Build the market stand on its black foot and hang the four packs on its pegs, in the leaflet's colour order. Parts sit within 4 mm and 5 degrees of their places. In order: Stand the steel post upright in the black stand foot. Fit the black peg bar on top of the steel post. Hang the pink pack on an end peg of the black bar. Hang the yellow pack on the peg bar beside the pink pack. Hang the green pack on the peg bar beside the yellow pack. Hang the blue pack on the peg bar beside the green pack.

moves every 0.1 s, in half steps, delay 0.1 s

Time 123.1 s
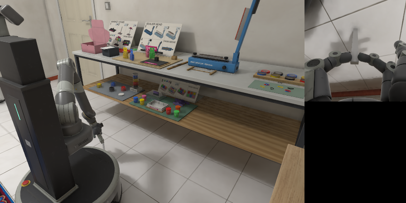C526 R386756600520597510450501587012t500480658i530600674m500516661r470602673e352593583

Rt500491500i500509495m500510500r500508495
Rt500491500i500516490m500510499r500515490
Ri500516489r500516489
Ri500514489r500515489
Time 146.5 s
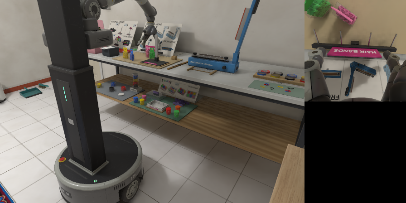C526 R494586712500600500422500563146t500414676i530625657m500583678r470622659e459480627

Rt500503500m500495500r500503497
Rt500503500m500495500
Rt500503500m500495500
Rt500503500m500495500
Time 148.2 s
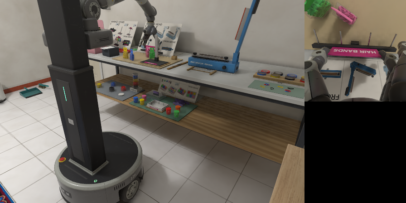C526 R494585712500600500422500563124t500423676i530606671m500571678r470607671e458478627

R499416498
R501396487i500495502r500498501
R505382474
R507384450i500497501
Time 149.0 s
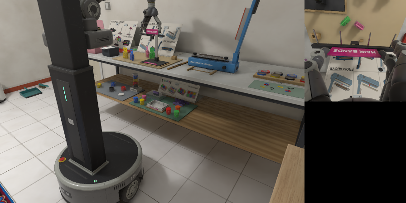C526 R497546692501600501422500563124t500423676i530594676m500570678r470602674e456442605

R517436380r500501499
R517436382
R517436382
R515450394r500498501
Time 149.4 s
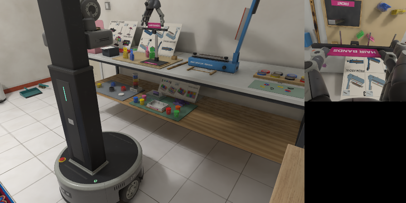C526 R501531666501600500422500563124t500423676i530594676m500570678r470602674e450426585

R512474414
R510502441
R506526470
R502530489
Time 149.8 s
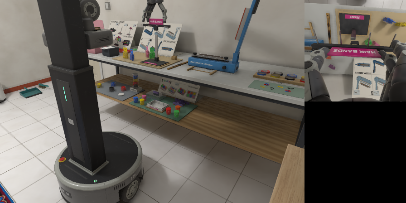C526 R504528650500600500422500563124t500423676i530594676m500570678r470600674e447422578

R501516497497500499500
hold
hold
hold
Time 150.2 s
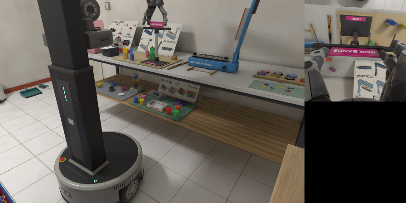C526 R504531649501600499422501563124t500423676i530594676m500570678r470600675e448422578

R500506500501500502500
R498512501499500503500
R500514500499500503500
R500514500
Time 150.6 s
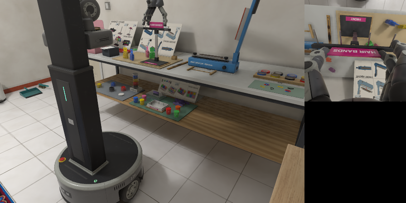C526 R504533649499600498422501563124t500423676i530594676m500570678r470600675e449423579

R500516500
R501520502
R505522507499500503500
R507522508497500503500
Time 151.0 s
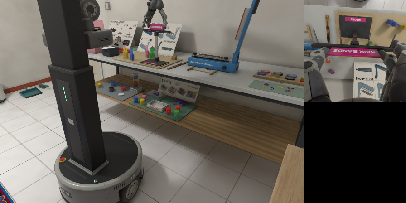C526 R504537649499600498422500563124t500423676i530594676m500570678r470600675e450424580

R509516507496500501500
R507510506496500501500
hold
R500500500
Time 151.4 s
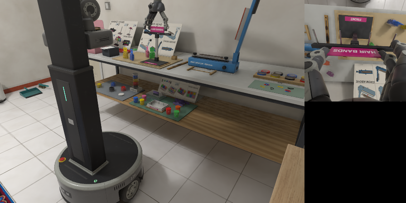C526 R506540651496600495422500563124t500423676i530594676m500570678r470600675e454428584

R497500497502500499500
R493500494504500499500
R493500494503500497500
R496500495503500497500
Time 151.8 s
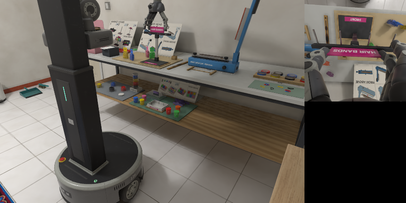C526 R505540650497600497422500563124t500423676i530594676m500570678r470600675e453427583

hold
hold
Rt500511502m500482501r500499500
Rt500504501m500494501
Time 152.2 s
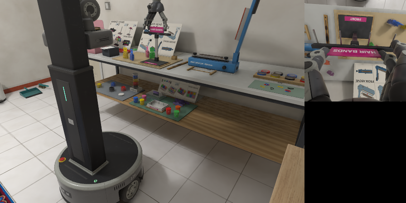C526 R504540650499600498422500563126t500422676i530594676m500571678r470599675e452426582

Rt500499500m500501500r500501500
Rt500498500m500502500r500501500
Rt500498500m500503500
Rt500496501m500504500
Rt500493502i500513493m500516500r500512493
Rt500489500i500517491m500512501r500514491
Ri500522488r500512492
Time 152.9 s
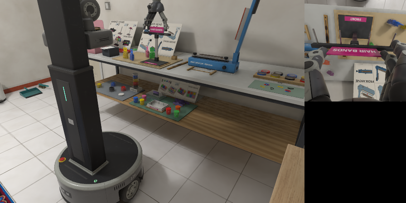C526 R504540650498600498422500563139t500417676i530596675m500579678r470602674e452426582

Rt500495499i500515491m500505500r500509493
Ri500512491m500504499r500511491
R499488498t500499500i500507494r500510492
R499470498t500499500i500508493r500507494
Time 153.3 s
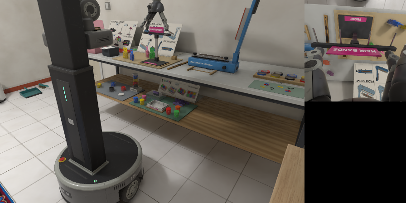C526 R504540650498600498422500563152t500408676i530618663m500590678r470619662e452425581

R500462500i500505496
R500466500i500503497r500501499
R501478502r500504497
hold
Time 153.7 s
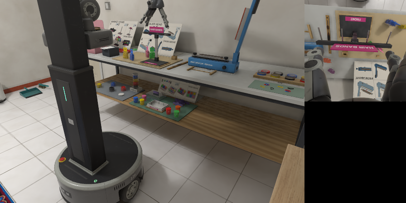C526 R504534649499600498422500563152t500407676i530623658m500591678r470621660e450424580

Rr500502498
hold
Rt500502500m500498500
R497496514t500510500m500489500
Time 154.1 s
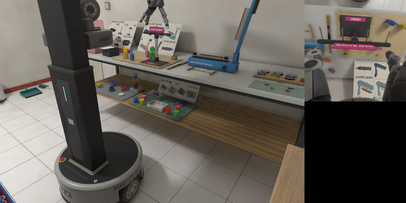C526 R504532650499600498422500563152t500407676i530624657m500591678r470625656e450424580

R492488535500502500500t500512500m500488500
R484494564501508497500t500511500m500489500
R477510586504518494500t500509500m500489500
R472534590505524492500t500508500m500489500
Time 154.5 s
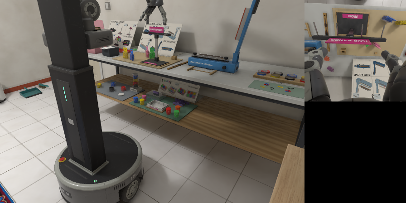C526 R503531657499600499424500565136t500419676i530624657m500578678r470625657e450426584

R468556585507528491500t500507500m500489500
R464570575508530488500t500506499m500489500
R464578569508528486500t500506499m500489500
R462584564506528487500t500507500m500488500
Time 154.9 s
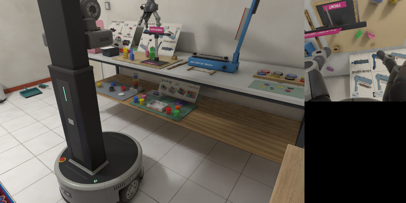C526 R496542676506600502440502580115t500427676i530624657m500565678r470625657e449432596

R462588557507528489500t500508500m500488500
R466590547507524489500t500509500m500488500
R473588536505520490500t500509500m500488500
R483572522502512495500t500509500m500488500
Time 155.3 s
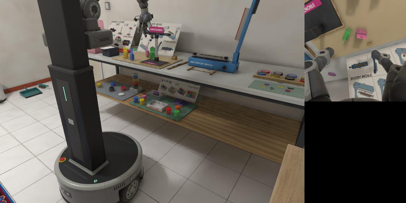C526 R488561689514599503458504591093t500435676i530624657m500551678r470625657e446440610

R493552509t500510500m500488500
R501528502t500510500m500488500
Rt500510500m500495500
R497500499502500499500t500511500m500494500
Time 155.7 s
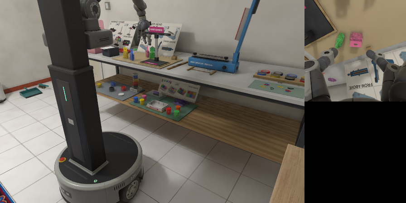C526 R486573692517599502463504593068t500445676i530624657m500537678r470625657e445446616

Rt500512500
Rt500512500
Rt500512500
Rt500502499i500499501m500496499r500499501
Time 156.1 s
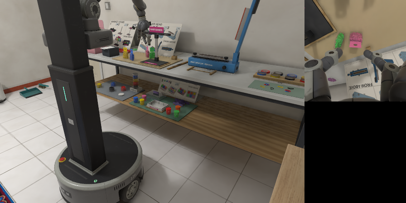C526 R485573692517598503463503593049t500459676i530624657m500531678r470625657e445446616

R500500500t500505498i500495504m500490497r500495504
R500492500t500502500i500501500m500499500r500499500
R500474500t500506499i500499501m500496499r500498501
R500466500t500503501i500503498m500506502r500503497
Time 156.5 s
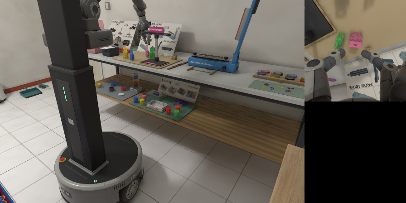C526 R485572692517598503463503593039t500464675i530622659m500526677r470622659e444445615

Rm500505501
R501506502500502500500r500502499
R501528502
R500532500
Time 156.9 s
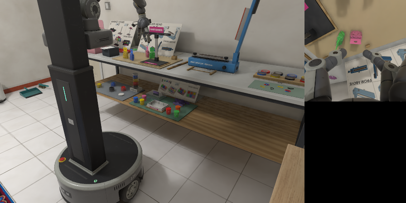C526 R485569692517598503464503593041t500466676i530625657m500530678r470624657e444444614

hold
R500504500
hold
hold
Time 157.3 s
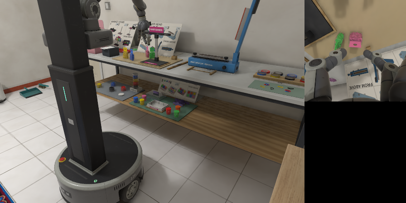C526 R485573692517598503464503593041t500466676i530625657m500531678r470624657e445446616

R499520498
R499540498
R500542500499500498500
R500530500
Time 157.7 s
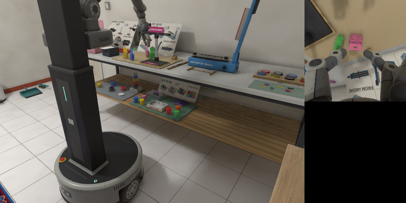C526 R485579692517598503464503593041t500467676i530625657m500531678r470624657e445450618

R500514500
hold
hold
hold
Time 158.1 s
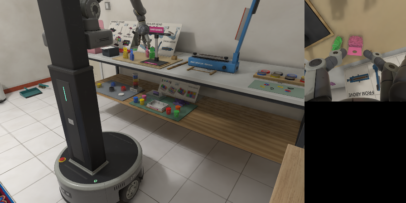C526 R485582692518598503464504593041t500467676i530625657m500531678r470624657e445451619

Rt500505500i500502498m500495500r500502498
hold
Rm500495500
Rm500496500
Rt500502500m500495500
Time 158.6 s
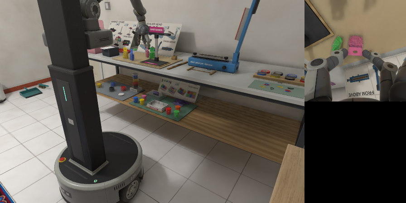C526 R485582692518598503464504593034t500470676i530626655m500528678r470626656e445451619

Rt500503499m500494499
Rt500504499m500493499
Rt500506498m500492498
hold
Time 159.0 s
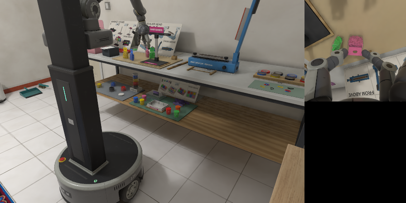C526 R485582692518598503464504593032t500470676i530627655m500526679r470626655e445451619

Rt500507497
hold
hold
R500474500
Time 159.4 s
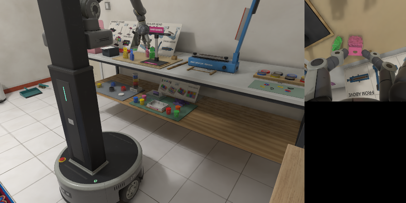C526 R485582692518598503464504593031t500471675i530627655m500526679r470626655e445451619

R494446500500498500500
R477418507500490500500
R456404508500482500500
R437404498500478500500
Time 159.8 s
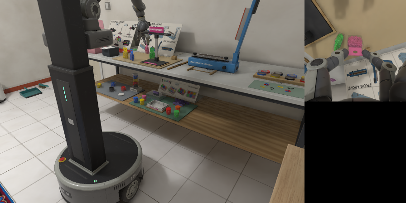C526 R483571692518598504461504592031t500472675i530627655m500526679r470626655e443445615

R424412480500474500500
R424422458500472500500
R435434435498474501500
R459452409499474503500
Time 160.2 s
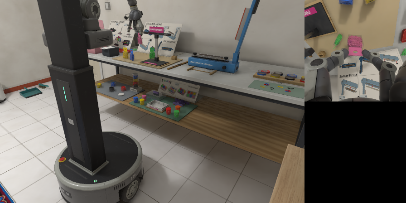C526 R468552688517598508444503583031t500472675i530627655m500526679r470626655e435430603

R484472390499474503500
R509490381498474501500
R521502387498476501500
R531508407499482503500
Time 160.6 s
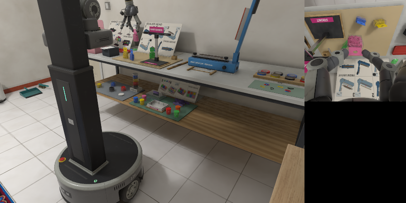C526 R464545666515598512428503570031t500472675i530627655m500526679r470626655e429417582

R537508435499490503500
R537504473
R531502503
R518502508
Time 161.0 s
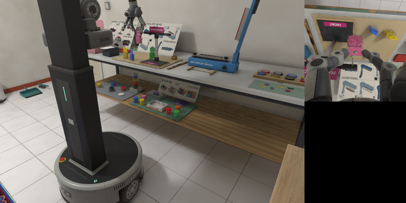C526 R472546652513598513422502562031t500472675i530627655m500526679r470626655e430415575

R506500504
hold
hold
R505500507
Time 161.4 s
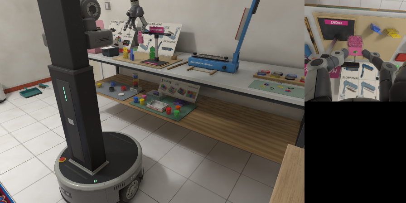C526 R473546653513598513422502563031t500472675i530627655m500526679r470626655e431415575

R509500512503502501500
R513500517
R516500520
R519504521
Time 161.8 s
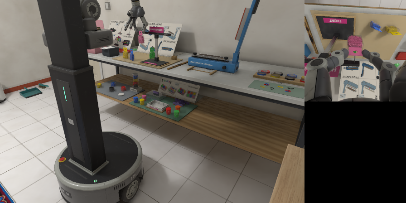C526 R475546655513598514423501563031t500472675i530627655m500526679r470626655e432416576

R519506521
R513506518
R509506512
R504504505
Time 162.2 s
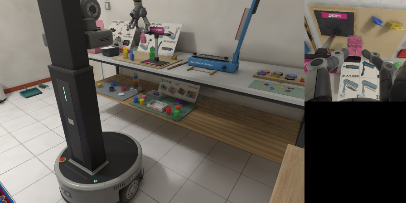C526 R478547660513598513423501563031t500472675i530627655m500526679r470626655e436418580

hold
hold
hold
Rt500492500m500505500
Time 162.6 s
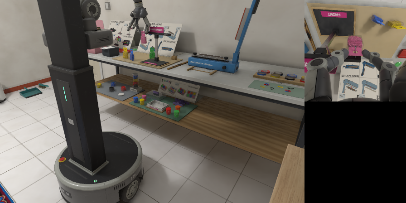C526 R479548660513598514423501563031t500472675i530627655m500526679r470626655e436419581

Rt500491500
Rm500505500
Rt500494500m500504500
Rt500498500m500502499
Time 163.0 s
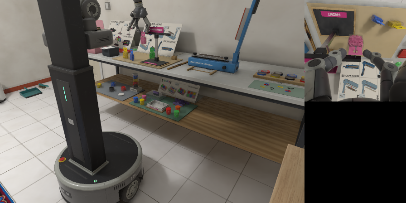C526 R479548660513598514423501563042t500465675i530627655m500531679r470626655e436419581

hold
Rt500501501
hold
hold
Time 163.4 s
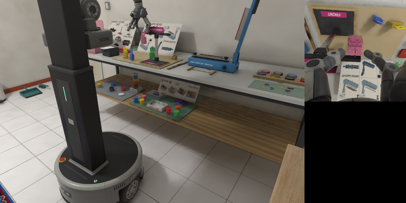C526 R479548660513598514423501563046t500463675i530627655m500532678r470626655e436419581

hold
hold
hold
hold
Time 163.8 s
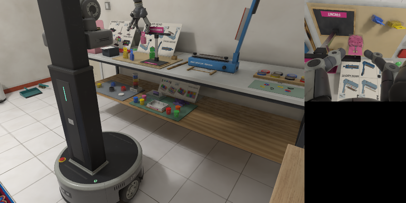C526 R479548660513598514423501563046t500464676i530627655m500533678r470626655e436419581

hold
hold
R493480494
R482460487
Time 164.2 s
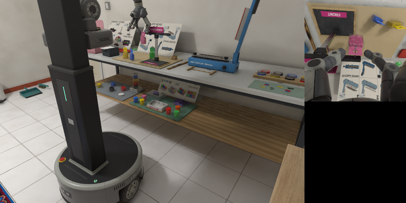C526 R479547660513598514423501563046t500464676i530627655m500533678r470626655e435418580

R462456491501500502500
R441470503500498504500
R424502525498494507500
R412530544500492511500
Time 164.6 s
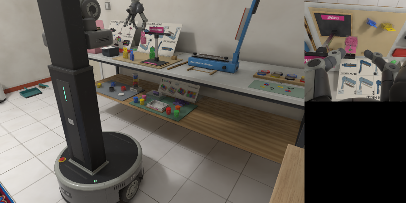C526 R469540660511598514422499562046t500464676i530627655m500533678r470626655e430415576

R420556554501492515500
R431570560501490515500
R438580562499490515500
R440582563501492515500
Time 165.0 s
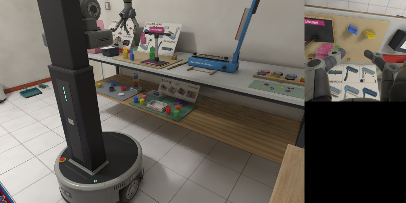C526 R451553672500599514418492557046t500464676i530627655m500533678r470626655e436423590

R448578556502494512500
R458572546502494510500
R475558529
R490542512
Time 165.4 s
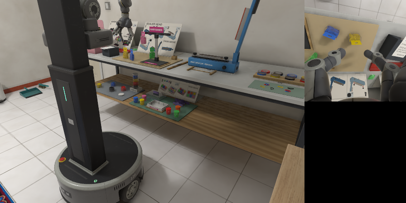C526 R441568682492599513417486553046t500464676i530627655m500533678r470626655e441431601

R499520503
hold
hold
hold
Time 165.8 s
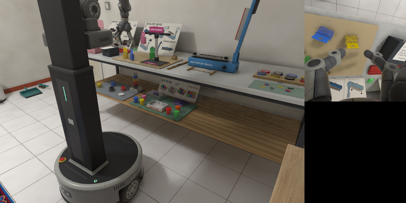C526 R439573684491599514417485553046t500464676i530627655m500533678r470626655e442434605

R503512501
R503526501501498502500
R501534502
R500530500
